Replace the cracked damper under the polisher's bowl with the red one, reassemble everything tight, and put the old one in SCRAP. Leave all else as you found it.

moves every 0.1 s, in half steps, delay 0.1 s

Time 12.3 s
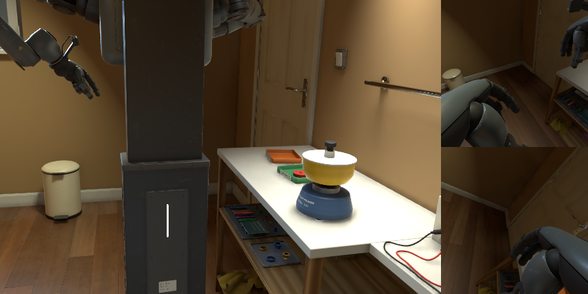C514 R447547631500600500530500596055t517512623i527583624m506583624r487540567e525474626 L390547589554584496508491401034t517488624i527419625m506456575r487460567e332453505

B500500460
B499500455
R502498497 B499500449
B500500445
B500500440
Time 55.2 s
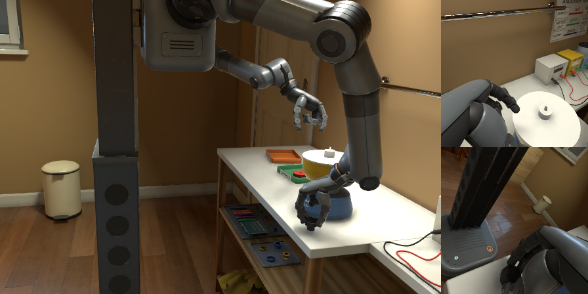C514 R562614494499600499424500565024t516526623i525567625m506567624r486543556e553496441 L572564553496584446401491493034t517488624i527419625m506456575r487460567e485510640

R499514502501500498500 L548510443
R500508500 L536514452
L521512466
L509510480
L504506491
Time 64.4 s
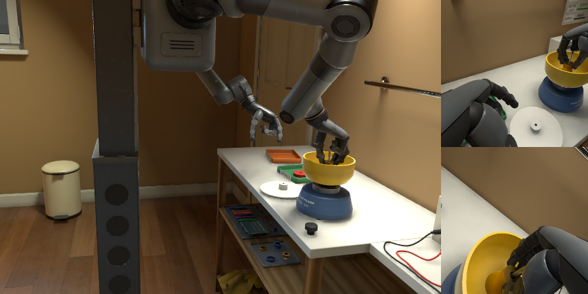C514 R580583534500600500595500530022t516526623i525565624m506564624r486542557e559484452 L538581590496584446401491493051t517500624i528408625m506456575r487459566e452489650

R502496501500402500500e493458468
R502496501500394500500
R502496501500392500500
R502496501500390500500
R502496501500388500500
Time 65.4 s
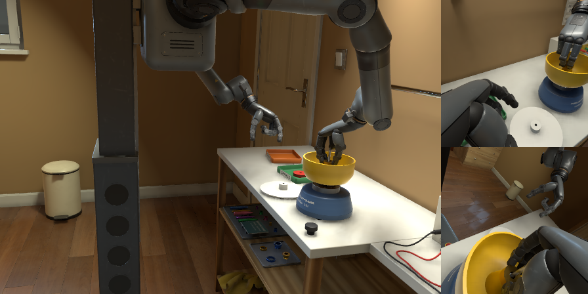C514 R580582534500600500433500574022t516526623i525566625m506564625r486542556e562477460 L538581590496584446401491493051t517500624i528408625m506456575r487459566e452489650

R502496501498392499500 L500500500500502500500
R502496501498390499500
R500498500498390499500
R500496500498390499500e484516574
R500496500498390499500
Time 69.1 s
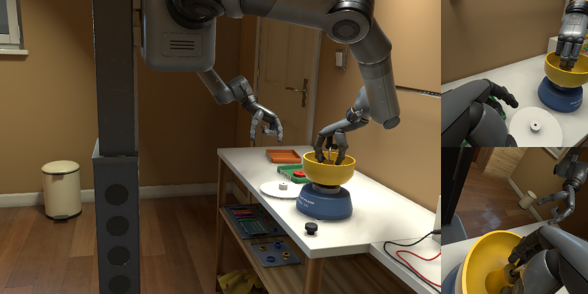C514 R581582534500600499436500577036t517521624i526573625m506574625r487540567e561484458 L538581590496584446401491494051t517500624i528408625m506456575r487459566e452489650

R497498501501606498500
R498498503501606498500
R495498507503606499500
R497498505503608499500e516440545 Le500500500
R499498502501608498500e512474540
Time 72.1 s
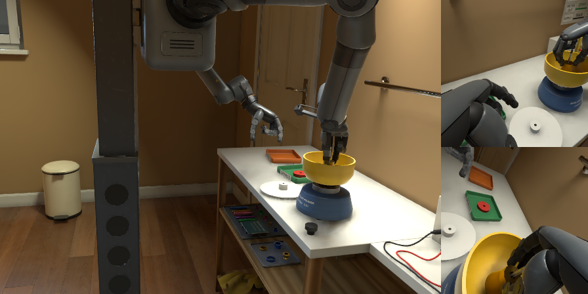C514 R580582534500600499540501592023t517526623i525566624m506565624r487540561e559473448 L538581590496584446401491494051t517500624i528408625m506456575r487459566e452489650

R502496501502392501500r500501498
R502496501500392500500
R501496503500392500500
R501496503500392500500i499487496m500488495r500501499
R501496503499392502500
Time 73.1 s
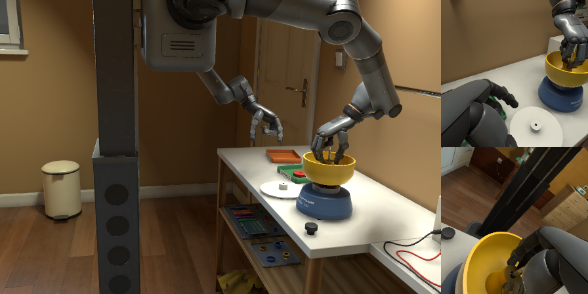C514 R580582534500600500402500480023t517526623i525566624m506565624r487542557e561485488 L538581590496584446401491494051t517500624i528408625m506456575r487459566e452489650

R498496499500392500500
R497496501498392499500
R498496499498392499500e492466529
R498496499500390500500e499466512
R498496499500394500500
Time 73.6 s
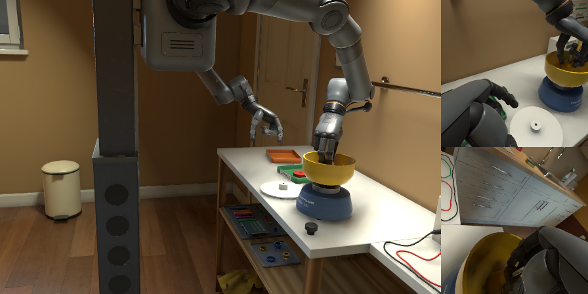C514 R580582534500600500457500410023t517526623i525566624m506565624r487542557e558479499 L538581591496584446401491494051t517500624i528408625m506456575r487459566e452489650

R498496499500408500500
R498496499500430500500
R498496499500462500500
R498496499500488500500
hold
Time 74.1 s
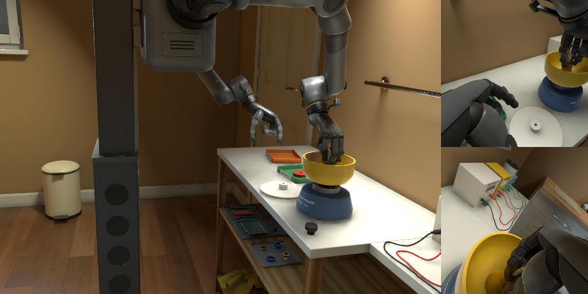C514 R580582534500600500530500404023t517526623i525566624m506565624r487542557e558470501 L538581590496584446401491494051t517500624i528408625m506456575r487459566e452489650

hold
Rt502519495i499490498m500492497r500501499
Rt501506499i500497499m500497499r500501500
R498498499500506500500t500499500i500501500m500501500r500499500
R498498499500512500500t500499500i500501500m500501500r500499501
R498498499500526500500t500499500i500502500m500502500
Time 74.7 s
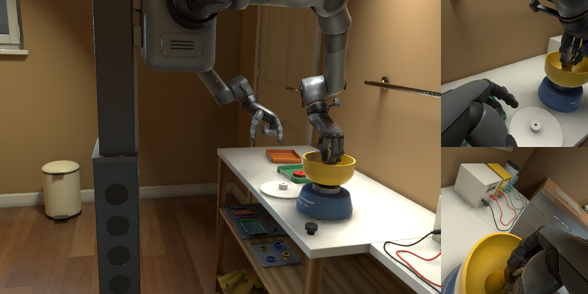C514 R580582533500600500528500404025t517525624i525567625m506566625r486543557e558470501 L538581590496584446401491494051t517500624i528408625m506456575r487459566e452489650

R500500500500542500500t500499500i500502500m500502500
R500502500500564500500t500496500i501505500m500506500r500500501
R500502500500584500500i500505500r500499505
R500500500500598500500i500503500r500499505
R501500498500604500500t500499500r500499506
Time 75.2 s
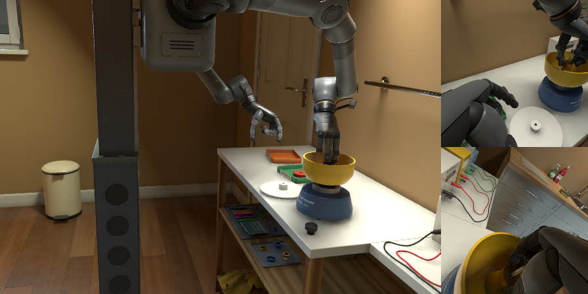C514 R580581534500600500479500402034t517521624i526572625m506571625r487541559e559478499 L538581590496584446401491494051t517500624i528408625m506456575r487459566e452489650

R501500498500606500500r500499505
R500502500503606499500e509526455
R500502500503606499500r500500502
R500500500500608500500t500501500
R501500498500608500500
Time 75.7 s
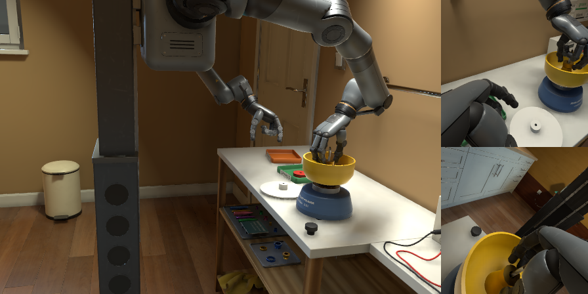C514 R580582534500600500403500475037t517520624i526573625m506573625r487540566e561488484 L538581590496584446401491494051t517500624i528408625m506456575r487459566e452489650

R501500498503608499500
R500498500503606499500
R500498500503606499500
R499498502503608499500e491476404
R497498501503608499500
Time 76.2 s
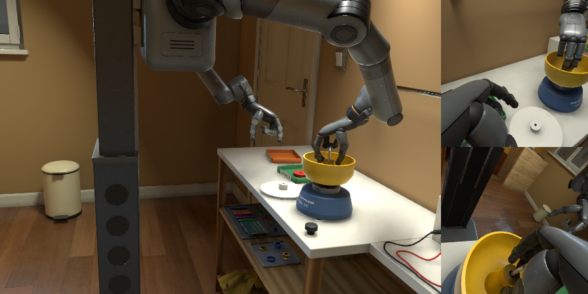C514 R581582534500600499422500562036t517521624i526573625m506573625r487540566e561486463 L538581590496584446401491494051t517500624i528408625m506456575r487459566e452489650

R497498501501606498500
R497500501501606498500
R498498503501606498500
R497498505501608498500
R497496505501608498500
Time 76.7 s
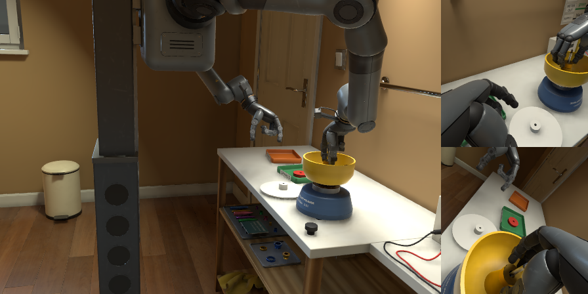C514 R581582534499600499523501597036t517521624i526573625m506573625r487540566e560472450 L538581590496584446401491494051t517500624i528408625m506456575r487459566e452489650

R499496502502606497500e512470547
R499500497499606497500e505524511
R496502492497608498500
R495502494496608499500
R496500499498604499500
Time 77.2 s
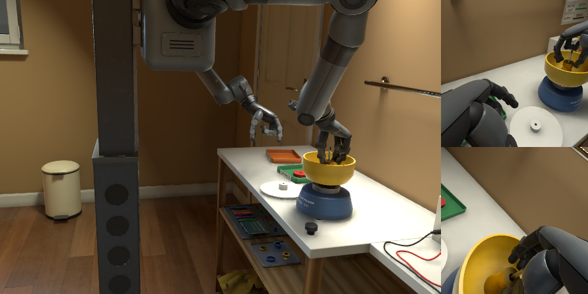C514 R581582534499600501595500531036t516520624i526573625m506573625r487540566e562475459 L538581590496584446401491494051t517500624i528408625m506456575r487459566e452489650

R493498503498588499500e504540547
R493498503497570498500
R496498502497540498500
hold
R498498499
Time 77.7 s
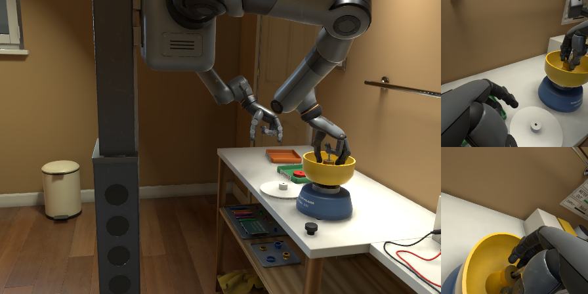C514 R580582534500600500595500469036t516521624i526573625m506573625r487540566e562483466 L538581591496584446401491494051t517500624i528408625m506456575r487459566e452489650

hold
hold
hold
Rt500506500i500495500m500494500
hold
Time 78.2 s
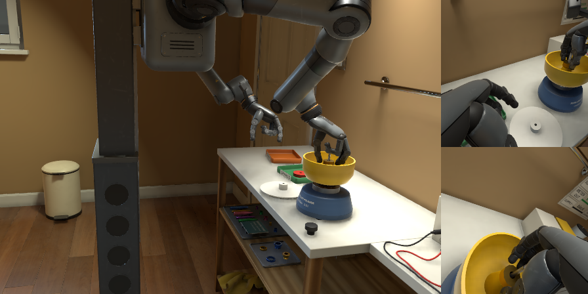C514 R580582534500600500595500469036t516521624i526573625m506573625r487540566e562483467 L538581590496584446401491494051t517500624i528408625m506456575r487459566e452489650

R500500500499496502500i500495500m500494500
R500500500499490502500t500500499i499495500m500494500
R502500501500478500500t500499500i499494500m500499500
R500500500500462500500t501505499i500498499m500498499e500478478
R500498500502440501500t501516496i500495498m500494497r500500498
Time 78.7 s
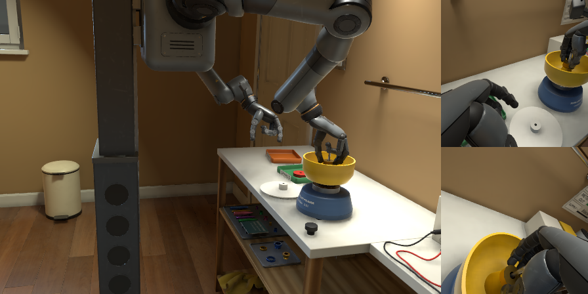C514 R580582534500600499598500481026t517523624i525567625m506566625r487540566e563480464 L538581590496584446401491494051t517500624i528408625m506456575r487459566e452489650

R499498502502420501500t502525493i499491497m500490496r500500497e496462456
R502496501501404498500t502526492i499489497m500488495
R503494502501396498500r500500497e492462448
R503494502502392501500i499489497r500500497
R502494504502390501500
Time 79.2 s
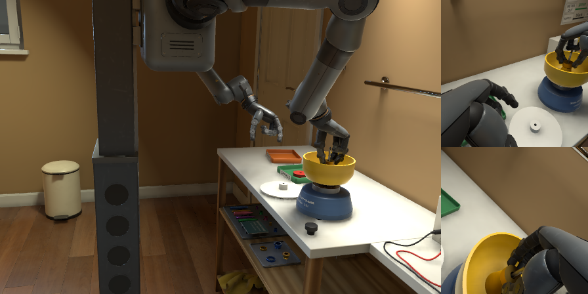C514 R580582534500600499580500560023t517526623i525566624m506565625r487540563e560472452 L538581590496584446401491494051t517500624i528408625m506456575r487459566e452488650

R502494504502390501500r500500497
R503496502500392500500
R503496502501392498500
R503496502502392501500r500501498
R502496504502392501500
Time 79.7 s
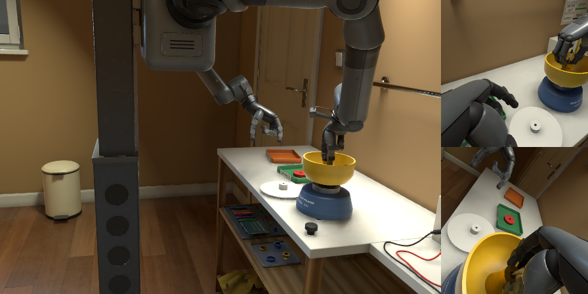C514 R580582534500600499499501600023t517526623i525566624m506565625r487540559e559475449 L538581590496584446401491494051t517500624i528408625m506456575r487459566e452489650

R502496504500390500500
R501496503500390500500r500501499
R499496504500392500500
R501496503500392500500
R501496503500390500500
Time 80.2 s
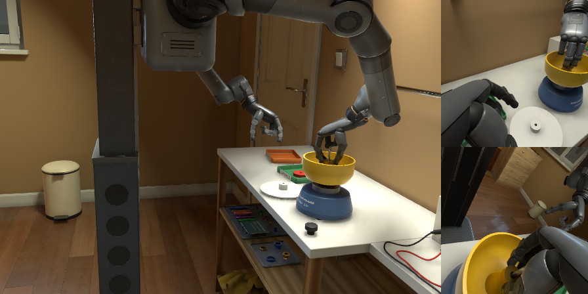C514 R580582533500600500414500551023t517526623i525566624m506565625r487542557e563482468 L538581590496584446401491494051t517500624i528408625m506456575r487459566e452489650

R498496503498392499500
R498496503498392499500
R498496503500390500500
R496496502500392500500
R497496501498392499500
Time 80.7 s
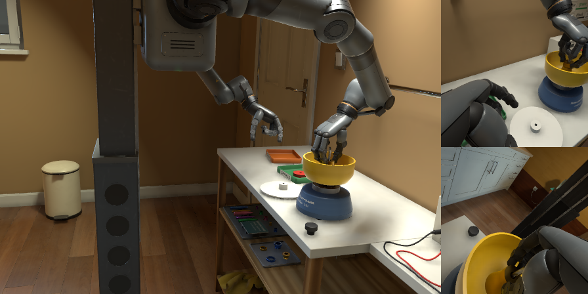C514 R580581534500600501418500443023t517526623i525566624m506565625r487542557e559483494 L538581591496584446401491494051t517500624i528408625m506456575r487459566e452489650

R497496501498390499500
R496496502500390500500
R497496501500394500500
R497496501501408498500
R497496501501428498500
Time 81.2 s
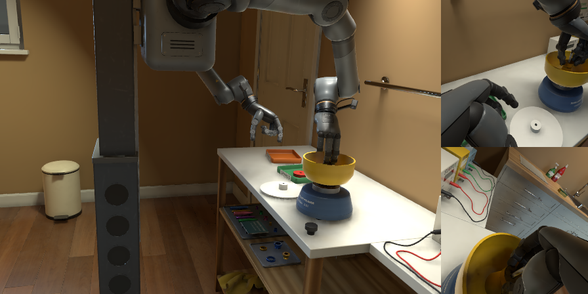C514 R580581534499600500496500400023t517526623i525566624m506565625r487542557e558473501 L538581591496584446401491494051t517500624i528408625m506456575r487459566e452489650

R497496501500458500500
hold
hold
Rt501519495i499492498m500491497r500501499
R497498501500502500500t500506499i500497499m500497499r500501500
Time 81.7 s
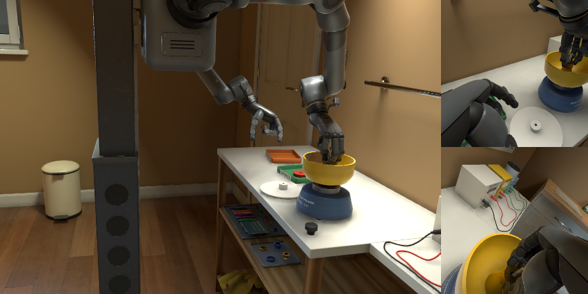C514 R580581534500600499530500405023t517526623i525566625m506565625r487542557e557468503 L538581590496584446401491494051t517500624i528408625m506456575r487459566e452489650

R497498501500506500500t500499500i500501500m500501500r500499500
R497498501502512501500t500499500i500501500m500501500r500499501
R497500501502526501500t500498500i500502500m500502500
R498500499500542500500t500498500i500502500m500502500
R500502500500564500500t500495500i500505500m500506500r500500501
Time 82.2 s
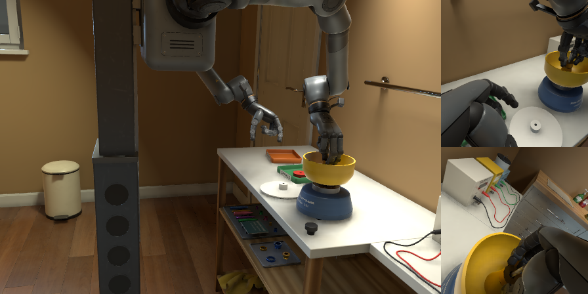C514 R580581534500600500510500401029t517523624i526569625m506568625r487542557e558471502 L538581590496584446401491494051t517500624i528408625m506456575r487459566e452489650

R502502501500584500500t500496500i500505500r500499505
R500502500500598500500t500498500i500503500r500499505
R500500500500604500500r500499506
R501500498500606500500r500499505
R501500498500606500500
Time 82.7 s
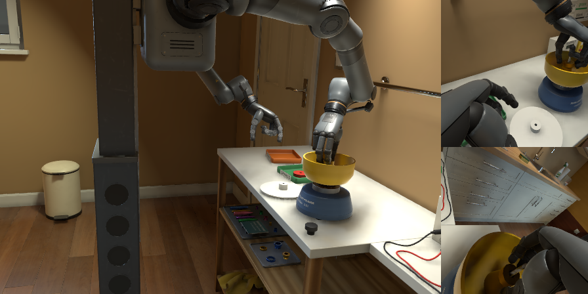C514 R580581534500600500435500424037t517520624i526574625m506573625r487540564e559482497 L538581590496584446401491494051t517500624i528408625m506456575r487459566e452489650

R500500500500606500500r500500502
R500500500501606498500
R501500498503606499500
R501500498503608499500e511488403
R500500500502608501500
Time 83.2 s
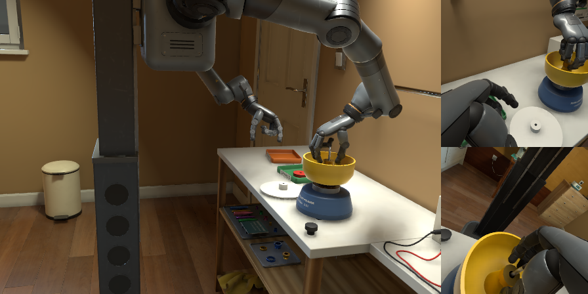C514 R580582534500600499401500516037t517520624i526574625m506573625r487540567e562487479 L538581590496584446401491494051t517500624i528408625m506456575r487459566e452489650

R500498500500608500500
R500498500501606498500
R497498501501606498500
R497498501501606498500
R497500501501606498500
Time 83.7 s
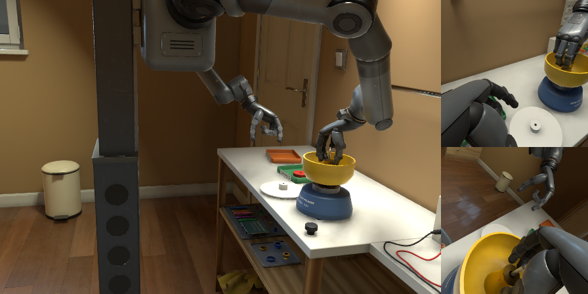C514 R580582534499600499462501593037t517520624i526574625m506573625r487540567e560482454 L538581590496584446401491494051t517500624i528408625m506456575r487459566e452489650

R498498503502608497500
R497498505502606497500
R497498505501606498500e514440543
R499498502501608498500e511472537
R498500496499608497500e504526512
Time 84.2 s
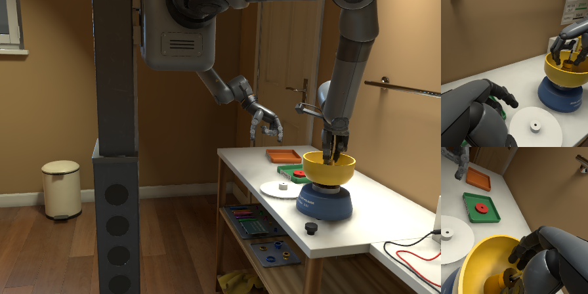C514 R581581535499600501568500574038t516519624i526574625m506573625r487540567e561469454 L538581591496584446401491494051t517500624i528408625m506456575r487459566e452488650

R496500495497606498500t501502500e504554515
R495500494496606499500t501503500
R494500498496604499500t501501500e508544552
R496500502497590498500
R495498504497570498500
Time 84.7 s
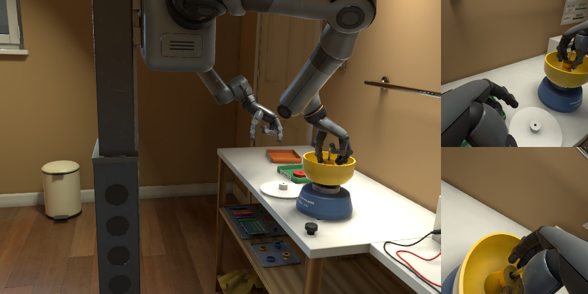C514 R581582534499600501599501486036t517521624i526574625m506573625r487540567e562482462 L538581590496584446401491494051t517500624i528408625m506456575r487459566e452489650

R494498501498540499500
hold
hold
hold
R499498502498498499500t500503500i500497500m500496500
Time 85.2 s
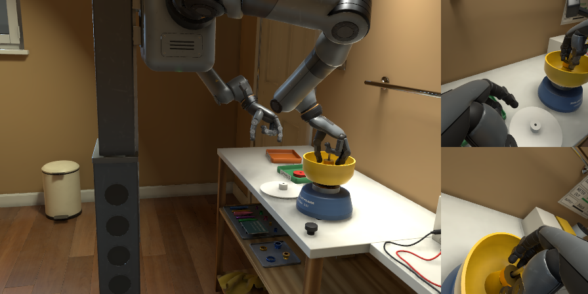C514 R580582534500600500595501468036t517521624i526574625m506573625r487540567e562485465 L538581590496584446401491494051t517500624i528408625m506456575r487459566e452489650

Rt500506500i499495500m500494500
R501498503500494500500i499495500m500494500e501494506
R500498500500488500500t500505500i499494500m500494500e501488498
R500498500500478500500t500500499i499494500m500494500
R501500498500462500500i500497500m500499499
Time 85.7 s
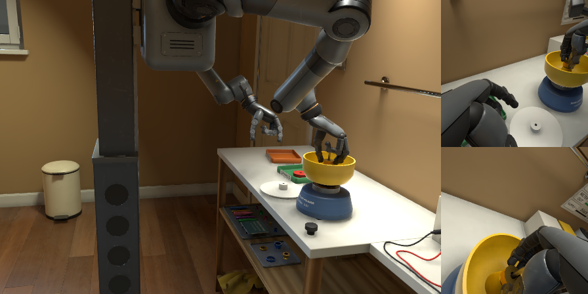C514 R580581534500600500597500475026t517525624i525568625m506567626r487540567e562484465 L538581590496584446401491494051t517500624i528408625m506456575r487459566e452488650

R500500500500440500500t500510497i500496498m500495497r500500499e499468466
R500498500500420500500t501521495i499493497m500492496r500500497
R500496500500406500500t502528492i499489496m500488495e492460448
R502496501502396501500t502526492r500500497
R503496502502392501500r500500497e489468456
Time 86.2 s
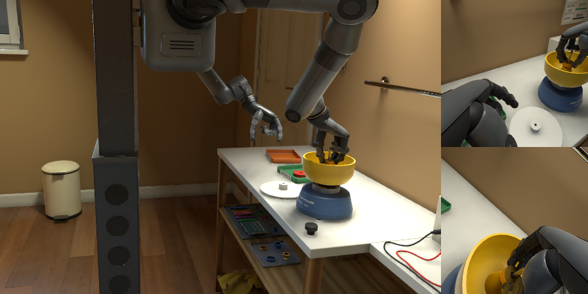C514 R580582534500600499590500543023t517526623i525566624m506566624r487540564e561476456 L538581590496584446401491494051t517500624i528408625m506456575r487459566e452489650

R503494502502390501500r500500497
R503496502500390500500r500500497
R503496502500390500500
R503496502502392501500r500501497
R502496504502392501500
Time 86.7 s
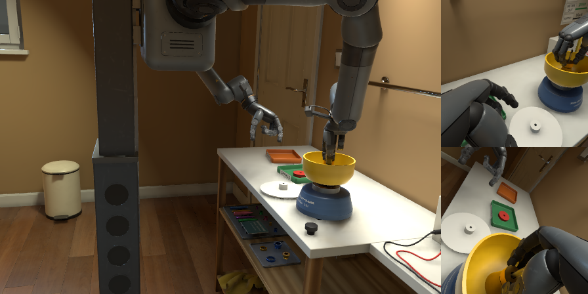C514 R580581534500600499509501600023t517526623i525566624m506565624r487540560e559473448 L538581590496584446401491494051t517500624i528408625m506456575r487459566e452489650

R502496504500392500500
R502496504500390500500r500501499
R501496506499392502500
R501496506499392502500
R501496506500392500500
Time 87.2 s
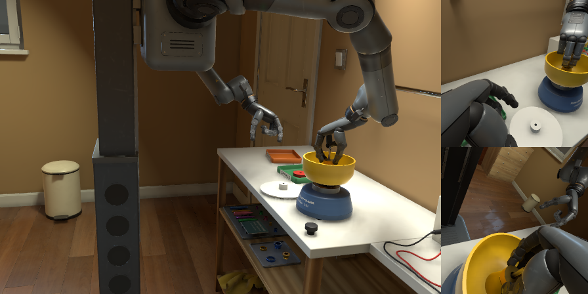C514 R580581533500600499419501559023t517527623i525566624m506566624r487542557e563479464 L538581590496584446401491494051t517500624i528408625m506456575r487459566e452489650

R499496504500390500500
R498496506500390500500
R498496503500392500500
R498496503500392500500
R498496503498390499500
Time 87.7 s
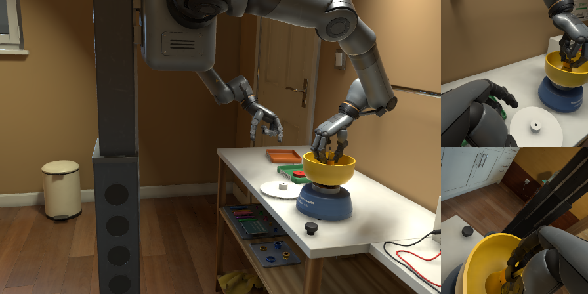C514 R580581533500600501408500461023t517526623i525566624m506566624r487542557e561484488 L538581591496584446401491494051t517500624i528408625m506456575r487459566e452489650

R496496502498392499500
R496496502498392499500
R496496502500390500500e498466521
R496496502500394500500
R497496501500408500500 L499498497
